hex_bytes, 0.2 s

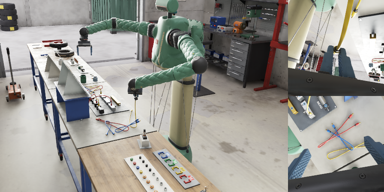R -542 676 2630, 4 95 -32, -99 0 -11, 110. L -43 874 2120, 8 72 69, -99 -1 12, 12. Base. Camera 1866, 1 38 92, 100 -2 0

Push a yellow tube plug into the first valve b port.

7FF80480380080080000064185662D864902864FFF800800800
